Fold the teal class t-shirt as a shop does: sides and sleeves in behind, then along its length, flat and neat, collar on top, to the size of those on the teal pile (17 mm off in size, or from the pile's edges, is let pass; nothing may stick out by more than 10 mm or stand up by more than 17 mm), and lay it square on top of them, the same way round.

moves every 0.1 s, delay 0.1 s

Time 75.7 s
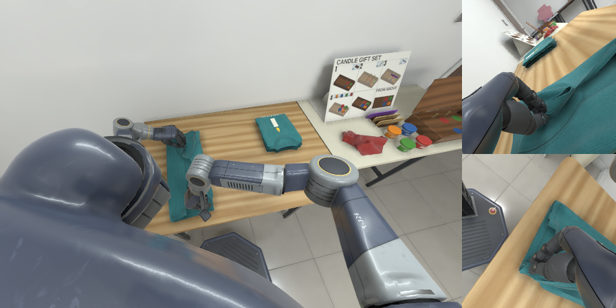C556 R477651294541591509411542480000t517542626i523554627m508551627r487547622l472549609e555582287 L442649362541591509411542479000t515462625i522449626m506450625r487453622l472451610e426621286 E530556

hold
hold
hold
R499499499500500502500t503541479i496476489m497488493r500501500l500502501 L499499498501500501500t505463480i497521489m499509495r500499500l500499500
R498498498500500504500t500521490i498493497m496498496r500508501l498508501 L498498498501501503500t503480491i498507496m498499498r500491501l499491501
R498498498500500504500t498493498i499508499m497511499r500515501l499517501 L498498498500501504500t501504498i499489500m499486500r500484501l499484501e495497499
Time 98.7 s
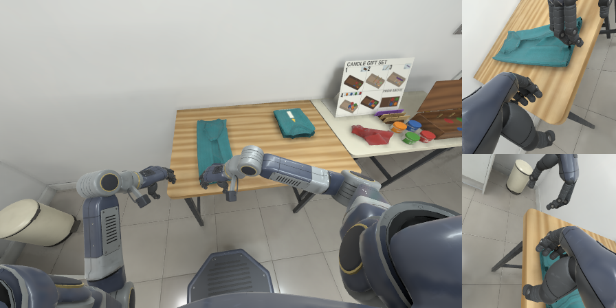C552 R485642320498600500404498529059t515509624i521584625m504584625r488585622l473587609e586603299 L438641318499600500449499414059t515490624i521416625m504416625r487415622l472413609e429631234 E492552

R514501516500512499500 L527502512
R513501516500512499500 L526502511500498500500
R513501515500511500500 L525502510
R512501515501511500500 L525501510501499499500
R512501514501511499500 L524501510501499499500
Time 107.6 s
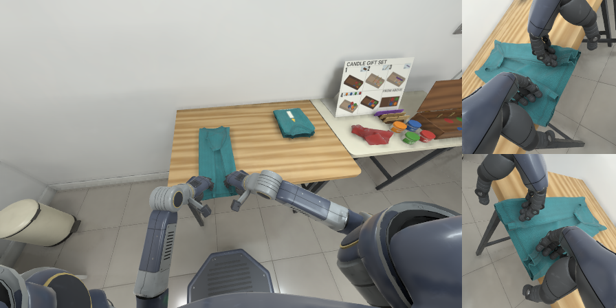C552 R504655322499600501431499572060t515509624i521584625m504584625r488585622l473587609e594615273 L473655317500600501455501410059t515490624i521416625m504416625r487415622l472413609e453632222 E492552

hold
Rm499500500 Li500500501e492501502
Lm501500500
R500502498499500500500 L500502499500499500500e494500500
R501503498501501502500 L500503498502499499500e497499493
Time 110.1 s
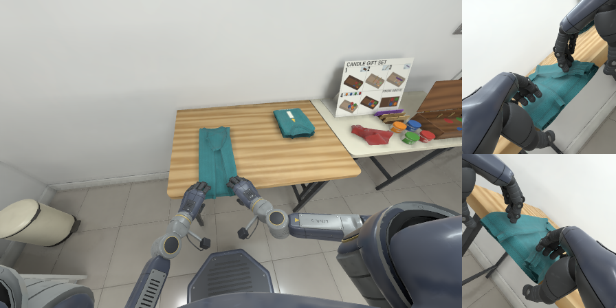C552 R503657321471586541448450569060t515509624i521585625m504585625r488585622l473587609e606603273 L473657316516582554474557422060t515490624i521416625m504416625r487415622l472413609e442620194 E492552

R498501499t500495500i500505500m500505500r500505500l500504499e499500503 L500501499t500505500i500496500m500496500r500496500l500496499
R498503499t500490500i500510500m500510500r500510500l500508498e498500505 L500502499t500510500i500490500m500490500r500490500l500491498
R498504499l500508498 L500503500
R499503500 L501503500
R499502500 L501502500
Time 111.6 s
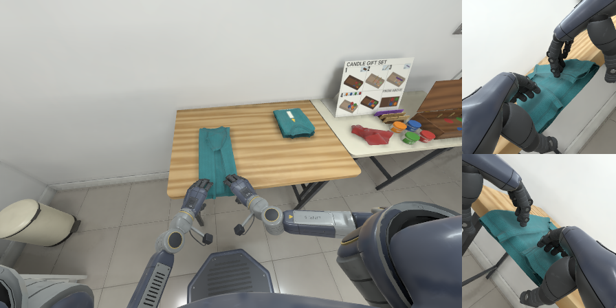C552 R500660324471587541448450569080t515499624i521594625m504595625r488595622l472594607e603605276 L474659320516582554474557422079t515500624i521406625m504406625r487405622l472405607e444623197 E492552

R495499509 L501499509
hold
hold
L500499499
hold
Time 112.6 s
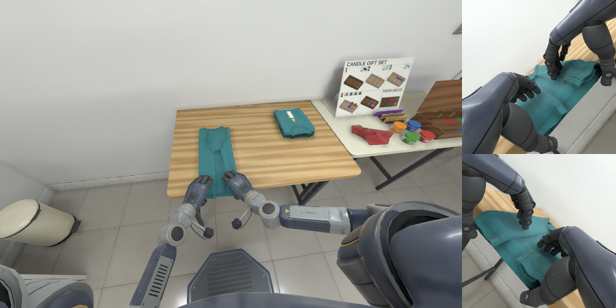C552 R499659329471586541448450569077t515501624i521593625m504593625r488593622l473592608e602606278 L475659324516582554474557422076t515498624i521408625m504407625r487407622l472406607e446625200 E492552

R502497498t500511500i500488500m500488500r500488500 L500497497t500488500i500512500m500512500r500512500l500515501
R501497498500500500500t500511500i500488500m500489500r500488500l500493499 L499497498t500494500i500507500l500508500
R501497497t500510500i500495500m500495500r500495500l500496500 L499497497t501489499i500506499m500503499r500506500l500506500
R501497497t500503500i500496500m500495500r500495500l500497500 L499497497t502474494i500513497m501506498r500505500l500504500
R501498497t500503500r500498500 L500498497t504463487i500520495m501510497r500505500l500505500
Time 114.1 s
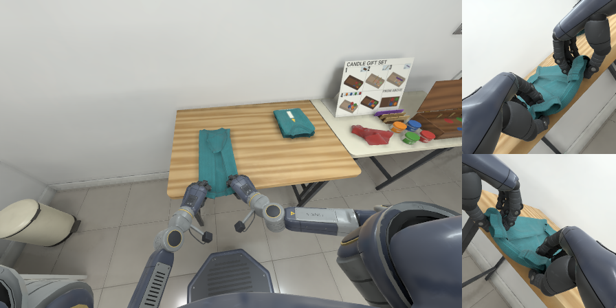C552 R501656325471586541449450570015t516533623i520561624m504565624r488561622l473563609e605604276 L474656320516583554474556422015t516467623i521438625m504436624r487441622l472438609e446622196 E492552

R500499498t499497501l500499500 Lt500501500
Rr500498499l500499500 Lr500501500l501501500
Rl500499500
Rm500499500l500499500
Rt500505499i500497499m500498499r500499500 Lt500496499i500502499m500501499
R500499498t501511497i500494498m500496499 L499499499t501490498i499505499m500503499
R501498498t502516496i500492498m500496499 L499498498t501485495i499508497m500504498
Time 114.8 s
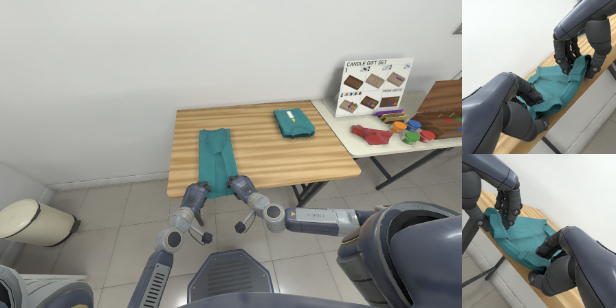C552 R501656325471586541449450569017t515531624i520562625m504564625r488559621l472560609e605604276 L474656320516582554474557422014t515467623i521439625m504437625r487442622l473440609e446622196 E492552

R501498498t501513496i500493498m500496499r500499500l500499500 Lt501487496i500507498
R501498497r500498500l500498500 L499498498m500503499r500501500l500501500
R501497497t501508497i500493498m500497499r500497500l500498500 L499498498
R501497498l500498500 L499498498t501491497i499507498r500502500
R501498498 L499498498m500503500l500501500
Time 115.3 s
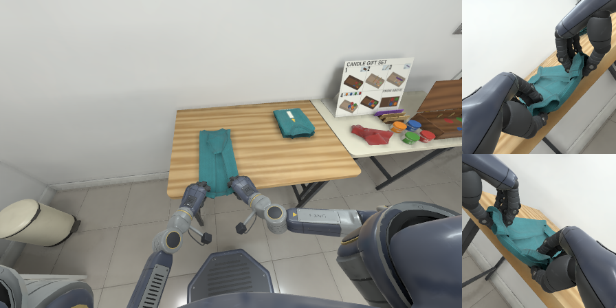C552 R501655324471586541449450569002t516541621i521558624m504559624r488557622l472558609e605603276 L474655319516582554474557422003t516459622i521442624m504441624r487443622l473441609e446622196 E492552

R501498498t501508497i499492498m500497500l500499500 L499498498
R501498498r500499500l500499500 L499498498t501490496i500508498r500501500l500501500
R500498498t501509497r500498500l500499500 L499498499m500503499r500501500l500501500
Rt501510497i500492497m500497499l500498500 Lt501489496l500501500
Ri500491497r500498500 Li499508497r500501500l500501500
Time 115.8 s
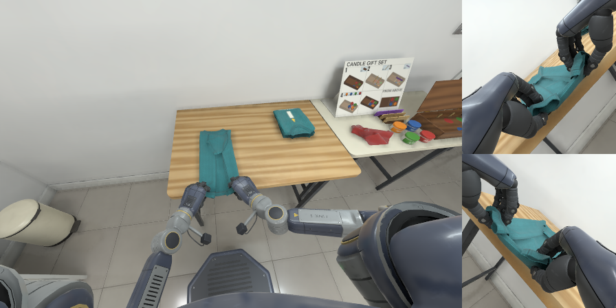C552 R502654324471586541449450570001t516541622i520557625m504558624r488555622l472557609e606602276 L474654319516583554474556422003t516460622i521442625m504442624r487444622l473443609e446621195 E492552

Rt501511496m500497499 Lm500503499r500501500l500501500
Rr500498499 Li499509497
Rm500496499l500499500 Lr500501500
Lt501488496
Ri500490497r500499500 Ll500501500
Li500509497m500503499r500501499
R500499499t501512496r500498500 L500498499
R501495499501500501500l500499500 L500495501497501500500t501488495m500504499
R502492500i499490496m500496498 L499491502494501500500r500501500e523503506
R501490501499500501500t501513495 L498489502495500500500t501486494i500511496e520503507
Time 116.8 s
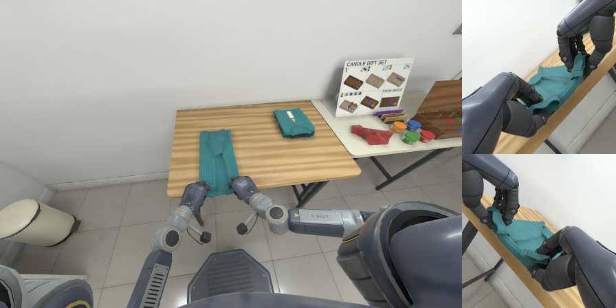C552 R502653324470586542449449569001t516541623i522557625m504557625r487553622l472554609e607602275 L474653319517584551473554420002t516460623i521442625m504443625r487446621l473445609e448622196 E492552

R500489503498500500500m501495498 L499488503497500500500t501487495i500510497l500501500e511504507
R499488503498500499500 L499488504497501500500e507505509
R499486504497500499500 L498487504497501500500
R499486504497500499500 L499486504497501500500m501504498r500501500
R499486505497499499500 L499486505497500500500
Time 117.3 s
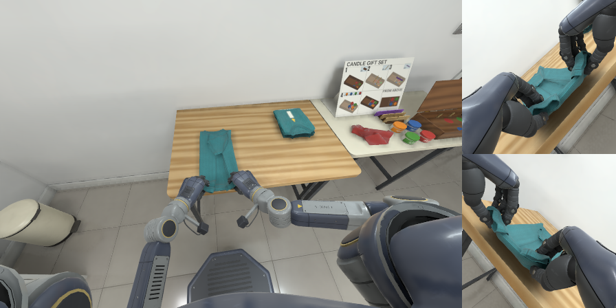C552 R502646326470588538449452571001t517541623i522557625m505557625r487552622l472553609e607598280 L473646321517588545473548417002t516460623i522443625m504443625r487447622l472446609e455624200 E492552

R499485506497499499500 L499485506496500501500
R499485507496500498500 L499485507496501501500
R498485508496500498500 L498484509496501500500
R498484509496499498500 L498484509496501500500
R498484510496499498500 L498484510495500500500
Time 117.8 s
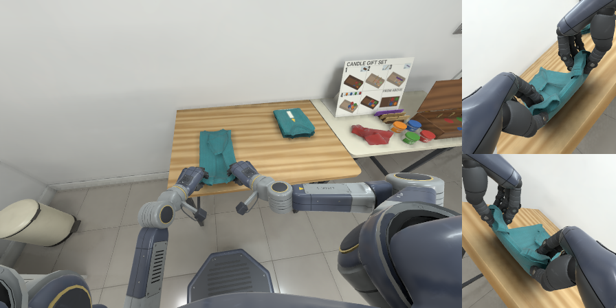C552 R501639330473591531447459574001t517541623i522557625m505557625r487552622l472553609e607589290 L473638326517591538471542414002t517460623i522443625m505443625r487447622l472446609e454629210 E492552

R498484511496500498500e496470523 L498484511495500500500
R499486512496500498500 L498486512495500501500
R498487513496500498500 L498487512495501501500
R498489513495499498500 L498489513495501501500
R498491512495499498500 L498491513495500500500
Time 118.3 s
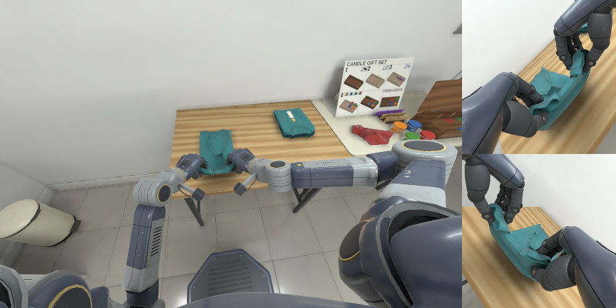C552 R500631337476594523445468577001t517541623i522557625m505557625r487552622l472553609e604573301 L472631332516594529470533410002t517460623i522443625m505443625r487447622l472446609e447633228 E492552

R499492513496500498500t501515494i498488496 L498492512496500500500
R499493513496500499500t500513495i499489496 L498492512496501500500
R499494512496499499500i499489496r500499500 L499494513495501501500
R499494512496499498500t501515494i499488496m500495498l500499500e488470510 L499495513495501501500t501484494i499511496m500504498
R498495512496499498500t500513495i499489496 L498496511496501500500t500486495i499510497m500504499
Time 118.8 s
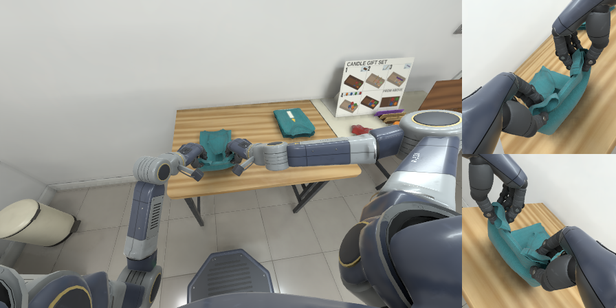C552 R500628344479597514443476578001t516540623i521557626m505556625r487551622l472553609e600559307 L471627339516597520469524408002t517460623i522443625m505443625r487447622l472446609e441632245 E492552

R498496511496499498500t501517493i499487495m500494498 L498496510497501500500
R499497509497499499500t501514495i499489496m500495498 L498497509497501500500l500501500
R500498507498500499500r500499500 L499497507497501500500t500485494i499511496m500505498r500501500
R500499504 L499498504
hold
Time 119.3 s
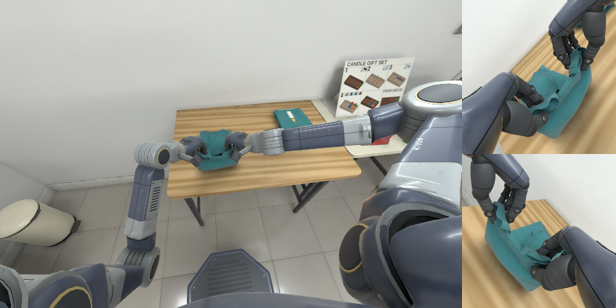C552 R499626349481598508441482579001t516540623i521556626m504556625r487551622l472552609e594547311 L471626344516598513468518407002t517460623i522443626m504443625r487448622l472446609e438630256 E492552

hold
hold
B504500500
Ri499488496 B515500500
B528500500
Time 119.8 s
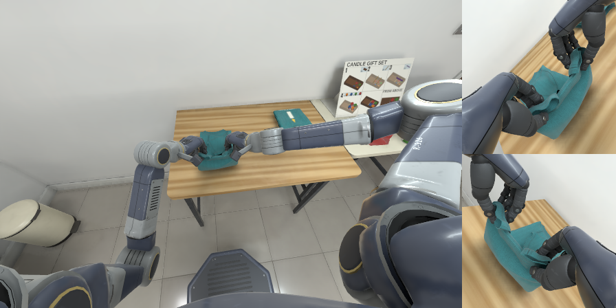C552 R499626350481598508441482579001t516540623i521557626m504556625r487550622l472552609e594546311 L470626345516598514468518407002t517460623i522443626m504444625r487448622l472447609e437630257 E492552

Rl500499500 B537500500
R499502504t501515494m500495498r500499500 B541500500
B539500500
B531500500
B519500500
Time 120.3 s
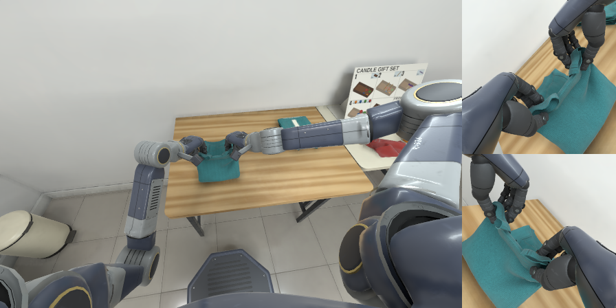C553 R499627349481598507441483579001t516540623i520556626m504556625r487550622l472551609e594546307 L470627344516598513468517407002t517460623i522443626m504444625r487448622l472447609e438630253 E492552

hold
hold
hold
hold
hold
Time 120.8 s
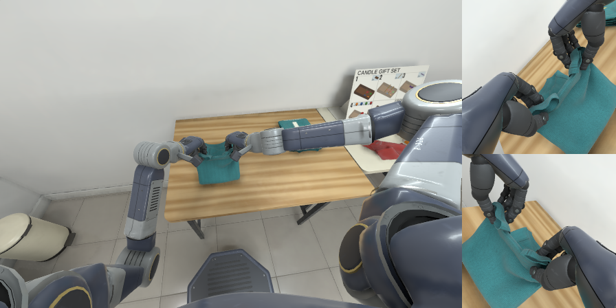C552 R499626349481598508441482579001t516540623i520556626m504556625r487550622l472551609e594546311 L470626344516598514468518407002t517460623i522443626m504444625r487448622l472447609e437630257 E492552

hold
hold
hold
hold
hold
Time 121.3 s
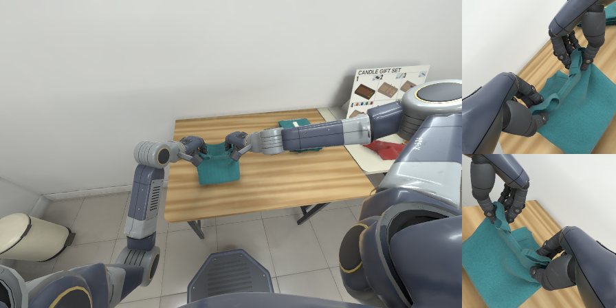C552 R499626349481598508441482579001t516540623i520556626m504556625r487550622l472551609e594546311 L470626345516598513468518407002t517460623i522443626m504444625r487448622l472447609e438630256 E492552

hold
R499501503498500499500 L499501504498500500500
R499502506497499499500 L499502507497500500500
R499503508496499499500t501517493i500487495m500494498 L498503509496500500500
R499503509496500499500t501516494i500488495m500495498 L498504509496501501500
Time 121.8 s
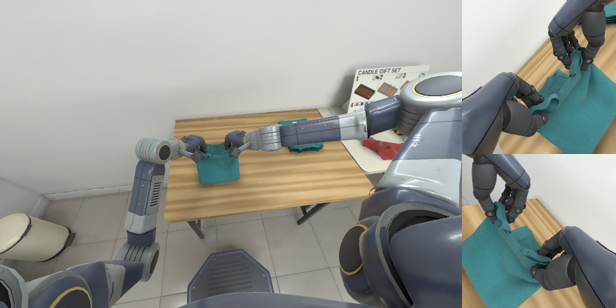C552 R499627351482598504440486579001t516540623i520556626m504556625r487550622l472551609e592544312 L470627347516598510468515407002t517460623i522443626m504444625r487448622l472447609e437629259 E492552

R499504510495500498500t501519492i499486494m501494497 L499504510495501501500t501483494i498512496
R499504511495500498500t502523490i499484494m501493497e478483507 L499504511495500500500
R498504513496500499500t502526488i499482493m501492496e480491507 L498505512495500500500t501483493m500505498r501501500l500501500
R498506513495500498500t503529485i499480491m500491495e482494507 L498506512495500500500t501479490i499515494m500507497r501502500
R499507513495500498500t503533482i498478490m500489495r500499499l501499500e487503507 L498507513494500500500t501484494i500512496m500505498
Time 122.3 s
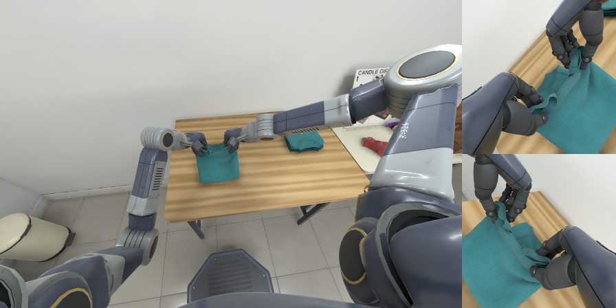C552 R498630358485599495440495580000t517541623i521556626m504556625r487550622l472551609e582535315 L470630353515599500467505406002t516460624i520443626m504444625r487448622l472447609e435625267 E492552

R498508512495500498500t504534481i498477489e496517507 L498508513494500501500t501481492i500514495m500506498
R498509512494500497500e502528507 L499509512494500501500t502477490i500516494m501507497
R499510512494500497500t503532483i498478490m502489495r500499500 L499510512494500501500t502473487i499518492m501508496l500501500
R499511511495499498500t502525488i498482492m502491496l500499500 L499511512495500501500t501476490i498516494m501507497
R498512511495499498500t501517493i499486495m501493497 L499512512495501501500t502473487i497518492m500508496
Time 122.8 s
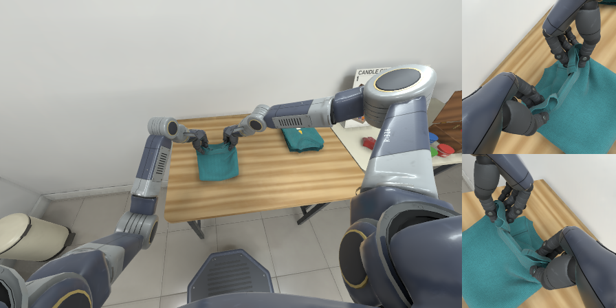C552 R497635364490598485440506580000t516541623i521556626m503555626r487549621l473550609e579544318 L469635359515598489467494406001t517460624i523443626m504444625r488449622l472448609e434620275 E492552

R498512510495499497500t501516494m501494497 L498512511495501501500t502469484i497520491m500509495
R499512510495499497500i502486495 L498511510495500501500t504466482i499523490m500511495r500501500
R499512509496499498500 L499511509495500501500t504465480i499524489
R499511507496500498500 L500511508495501501500t502471485i496519492m501509496
R499511507496500498500 L499511507496501501500t501476489i498517493m501508497r500502499l500501500
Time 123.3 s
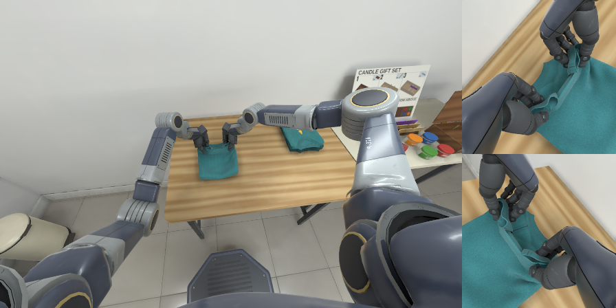C552 R497642370495597475439517578000t517540624i521556626m505555626r487548622l473550609e575556321 L468642366513597477466483408000t517459624i521443626m503445625r488450622l472449609e435615282 E492552

R499511506497499498500 L499511506497500501500t501482493i500514495m501506498
R499510505497499498500 L499510504497500501500t500483493
R500508504498500498500e488507503 L499509503497501501500t500483493
R500508503498500498500 L500508503497501501500
R500507502 L500506503498500501500
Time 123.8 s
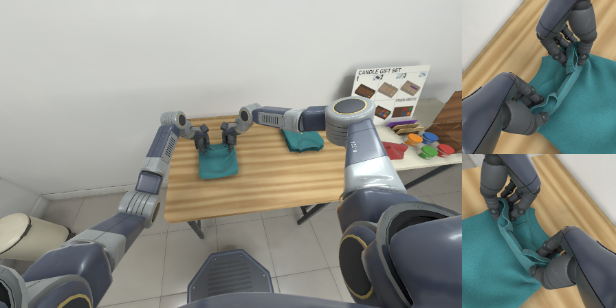C552 R496648373499595468440524576000t517540624i521556626m505555626r487548622l473550609e569562323 L468648369511595470465476410001t517460624i522443626m504445626r488451622l472450609e436612287 E492552

R500504500499500499500
hold
hold
L499500499
hold
hold
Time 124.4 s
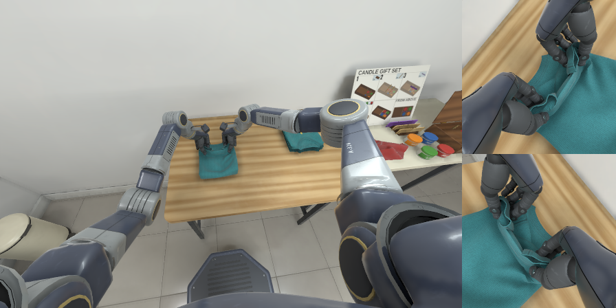C552 R496650374500594467440526575000t517540624i521556626m505555626r487548622l473550609e567564323 L468650370510595469465474410001t517460624i522443626m504445626r488451622l472450609e437610288 E492552

R500499499
R501499500502500501500t500514495i499490496m500496498r500502500l499502500 L499499499501500499500t500486494i499511496m500503497r500498500l500498501
R502498501504500503500t499500499i500501499m499506500r500512501l498509501 L498499499503500499500t499500498i499500498m500494499r499488501l498491501
R503498502505500503500t498485500i500516500m499516500r500523502l499521501 L498499499505500499500t498515500i500487499m500485499r499478501l499480501
R502498502505500503500t498479500i500519499m500513499r500523501l500522500 L498499500506500499500t498520501i500483499m500483500r500483500l500481500
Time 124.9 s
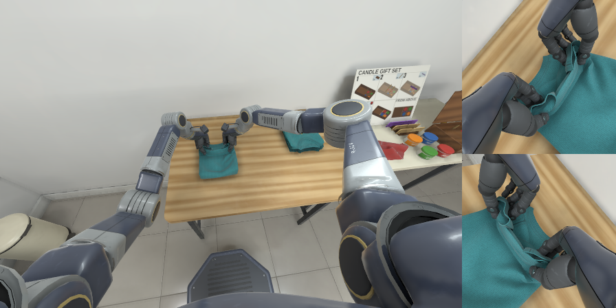C552 R497650374498595470439523576001t517540624i521557626m504557626r487552622l472553610e569564323 L468650370511595471465477409003t517461624i521442626m504443625r487447622l472446610e436611287 E492552

R500498501505500503500t498480501m500513500r501513499 L499498501506499499500t498519501i500484500l501487499
R499498500506500503500t499490500i500506499r501506498l501508499 L499499501506499499500t499509500i500493500r501493499l501492499
R500499501506501502500t500497500m500504500l501504499 L499499501506500499500t500503500l501495499
R500499501505501503500i500499500 L500499500506500499500i500501500r500496500
R500499501505501503500 L500498501506499498500
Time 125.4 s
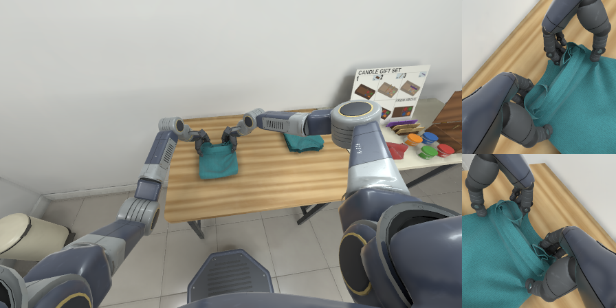C552 R497649376493598480439512578040t515519624i521575625m504574625r488575621l472576609e573564322 L467649371513598482465487407040t515481624i521425625m504426625r488427621l472425609e435615283 E492552

R500499500505501503500e503496499 L499498501506499498500
R500498500505500503500 L499499500506500499500
R500498501505500502500 L499499501506500499500
R500499501506501502500 L500499501505499499500
R500499501506501503500 L500499501505499499500
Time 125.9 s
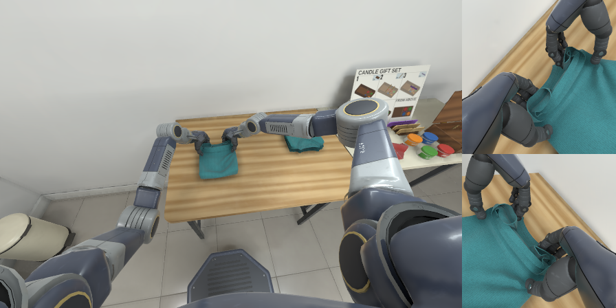C552 R497649378487599490439500579040t515519624i521574625m504574625r488575621l472577609e575562321 L467649373516599495466500406040t515481624i521426625m504426625r487425622l472424609e435618278 E492552

R500499502506501503500 L499499502506499499500
R500499504506501503500e502503499 L499499504508499498500
R499499506507501504500e502507499 L498500505508499498500
R499499506507501504500e502507499 L498499506508499498500
R498499506506501504500e501507499 L498499508507499498500
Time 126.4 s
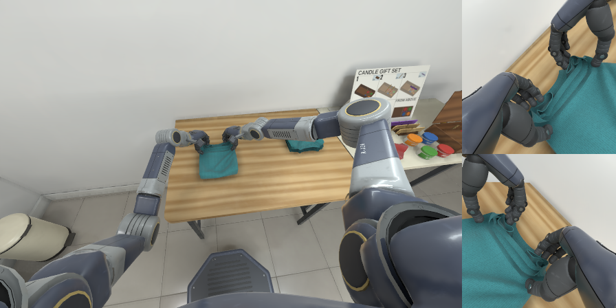C552 R496649381480598502441486580040t515519624i521574625m504574625r488575621l472577609e577562321 L466649376518598508468513406040t515481624i521426625m504426625r487425622l472424609e436621274 E492552

R498499506505501503500e501512499 L498500508506499499500
R498499509504501502500e501512498 L498499509505499499500
R499500510503500501500 L499499510503500499500
R498499511502500501500 L499499512
R498499512502500501500 L498499512502500500500
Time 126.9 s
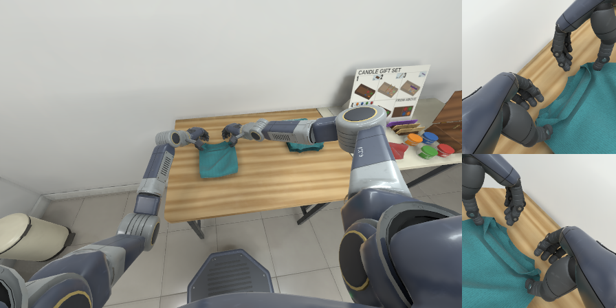C552 R495648387476596510443477579040t515519624i521574625m504574625r488575621l472577609e577566320 L465649382520597516469522407040t515481624i521426625m504426625r487425622l472424609e436621274 E492552

R498499511e497517498 L498499511
R499499509501500501500e496515499 L499499510501500499500
R498497507e496512499 L499497509
R499494506500500499500e496507500 L499495507500500501500
R499490504499499498500e495500502 L499490505499501502500
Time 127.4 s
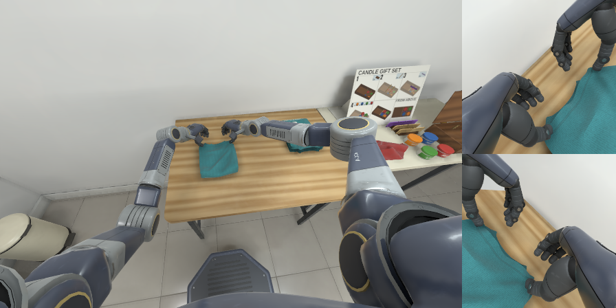C552 R494648393474596511443475578040t515519624i521574625m504574625r488575621l472577609e576573319 L465649388521596518469524408040t515481624i521426625m504426625r487425622l472424609e436618279 E492552

R499487503499499497500e495494503 L500487503498501502500
R499485501499499498500e497492503 L500485501498501502500
R499486499499499498500e498492502 L500487499498501502500
R500488497499499498500 L500488498498501501500
R500489496499499498500 L500489496498501501500
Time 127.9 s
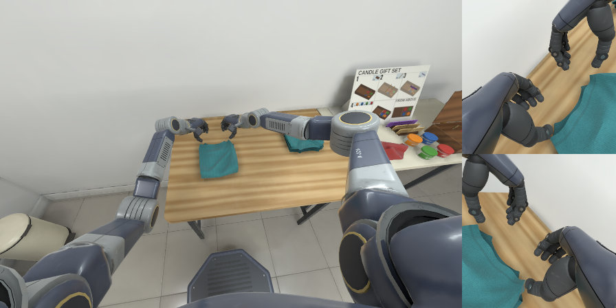C552 R494642395478597509441480578040t515519624i521574625m504574625r488575621l472577609e575570320 L464642390518597514467519408040t515481624i521426625m504426625r487425622l472424609e435614284 E492552

R500489495499499498500 L500489495
R500489493499499498500 L501489495499501501500
R501490492 L501491493498501502500
R501491492499500499500 L501491492
R500491492498499499500 L501491492499501501500
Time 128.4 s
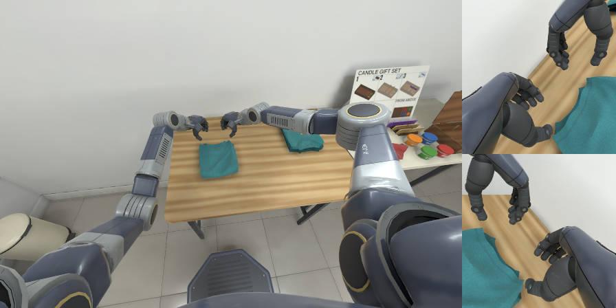C552 R495637392481598507439483577040t515519624i521574625m504574625r488575621l472577609e576564321 L465637388516598511465516408040t515481624i521426625m504426625r487425622l472424609e435613285 E492552

R500492491 L501492491
R501493493 L501494493499501500500
R500496496500500499500 L501497496
hold
hold
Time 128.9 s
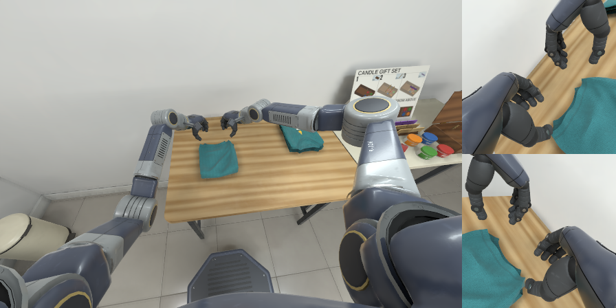C552 R495634389483598505438486577040t515519624i521574625m504574625r488575621l472577609e578560320 L465634385515598509464514408040t515481624i521426625m504426625r487425622l472424609e434613284 E492552

hold
Re500509500
Re503519498
R500500498e506527495
Re504532494
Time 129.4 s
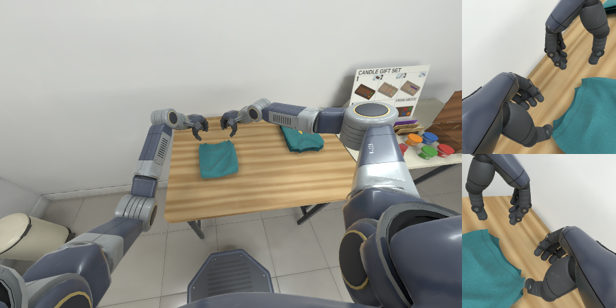C552 R495633389483598505438486577040t515519624i521574625m504574625r488575621l472577609e579563320 L465634384515598509464514408040t515481624i521426625m504426625r487425622l472424609e434613284 E492552

R499499498e501535493
Re499534492
Re496533492
Re493531492
Re490530492
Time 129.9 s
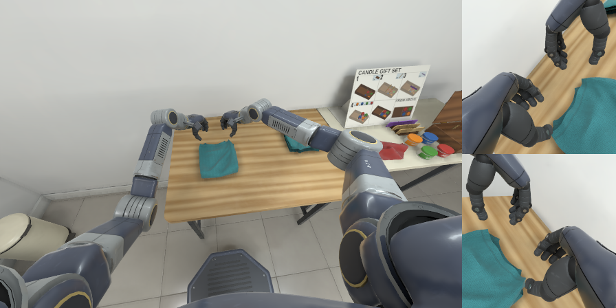C552 R495633389483598505438486577040t515519624i521574625m504574625r488575621l472577609e580581316 L465634384515598509464514408040t515481624i521426625m504426625r487425622l472424609e434613284 E492552

Re488530491
Re486529491
Re483527491
Re482524491
Re482519493
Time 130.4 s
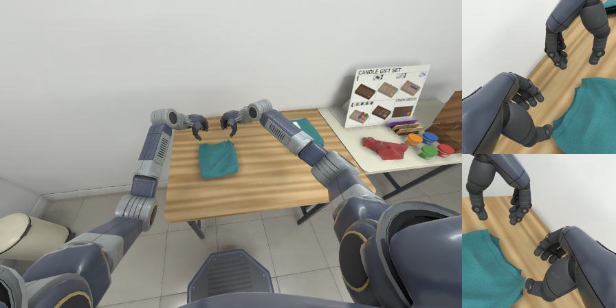C552 R495633389483598504438486577040t515519624i521574625m504574625r488575621l472577609e574597310 L465634384515598509464514408040t515481624i521426625m504426625r487425622l472424609e434613284 E492552

hold
hold
hold
R501499498t500497500i500503500m500503500r500503500l500503500 L500499497500499500500t500502500i500497500m500497500r500497500l500497500
R502499496500499500500t500489500i500512500m500511500r500511500l500512500 L500499494t500511500i500489500m500489500r500489500l500489500
R501500494t500486500i500515500m500514500r500514500 L501499492499500501500t500514500i500485500m500486500r500486500l500486499
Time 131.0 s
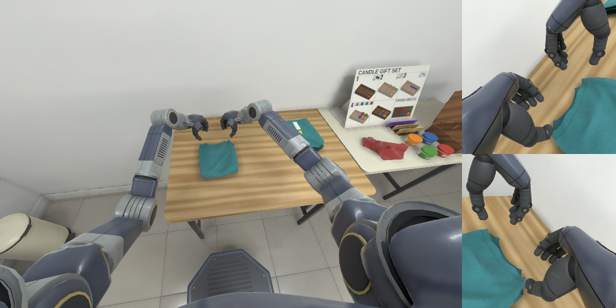C552 R495634389483598505438486577041t515518624i521575625m504575625r488576621l472577609e570602308 L465634384515598509464514408041t515481624i521425625m504425625r487425622l472423609e434613284 E492552

R501500492500500499500i500511500l501507500 L501499492i500489500r500489500
R501500490l501502500 L501499490500500501500
R501500489500500499500 L502500488500500501500
R501500488499499499500l500502499 L502500487499501501500
R502500487499499498500 L502500486499501502500
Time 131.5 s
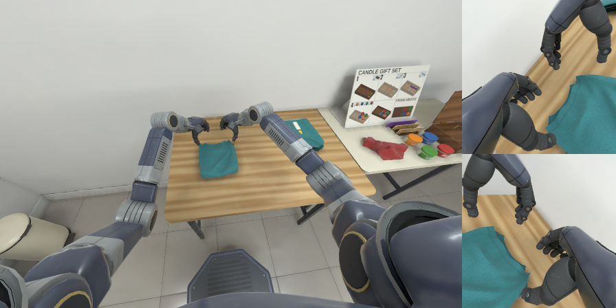C552 R496634385484599504437487577069t515505624i521589625m504589625r488590621l473589609e571604306 L466634380513599508464513408069t515495624i521411625m504411625r487410622l472409608e434616281 E492552

R502501485 L502501486
R501502484500499498500 L502501485499501501500
R502502484500499498500 L502502483499501502500
R502503484499499498500 L502502482499501502500
R502503483499499498500 L503502481499501502500
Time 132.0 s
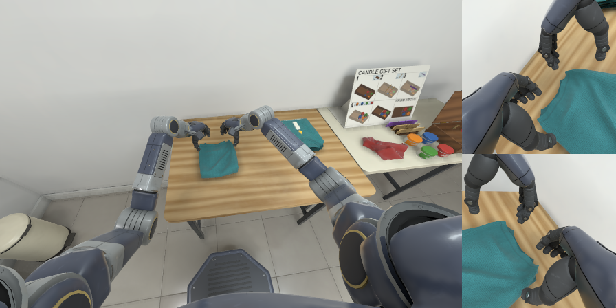C552 R497635378487599503436489576070t515504624i521589625m504589625r488590621l473591608e574607302 L467634373511599507462510408069t515495624i521411625m504411625r487410622l472409608e434619277 E492552

R502504483500499498500 L503502482499501502500
R502504482500499498500 L503503481499501502500
R502504482499499497500 L503503480498501502500
R502505482499499497500 L503503481498501502500
R502505483499499498500 L502503481499501502500
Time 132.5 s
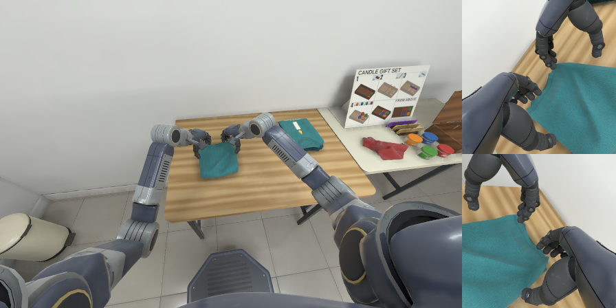C552 R499637368492600502434493575070t515504624i521589625m504589625r488590621l473591608e576611297 L469636362507600504460506408069t515495624i521411625m504411625r487410622l472409608e435623271 E492552

R502506483499498498500 L503505480499502502500
R502507482499498497500 L503505481498502502500
R502508483499499497500 L503506481498501503500
R502509484500498497500 L502507481499501503500
R502509485500498497500 L502508483499502502500
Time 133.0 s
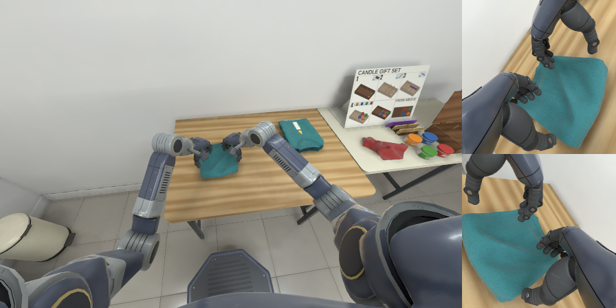C552 R500641359497600501432497573070t515504624i521589625m504589625r488590621l473591608e577615292 L470639351502600501458502409069t515495624i521411625m504411625r487410622l472409608e436627264 E492552

R502510486 L502508484
R501510488 L502508486499501501500
R501510491e502504493 L502509488
R501511492e502503494 L502510490
R501510493e500504492 L501511492
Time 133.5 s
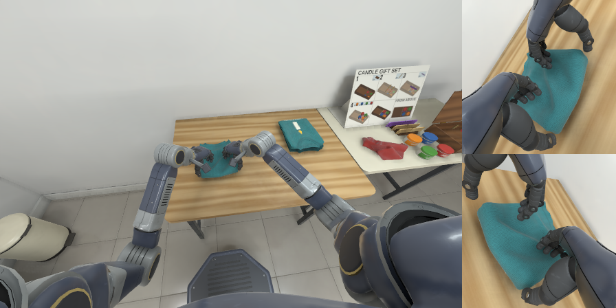C552 R501647353499600501431499572070t515504624i521589625m504589625r488590621l473591608e577619286 L471644344500600500456500410069t515495624i521411625m504411625r487410622l472409608e438630256 E492552

R500508493e498504492 L500510495
R501506492e499504493 L500509497
R501504492e499504494 L500509499
R501502493e499503495 L500507499
R501501493e499502496 L499505499
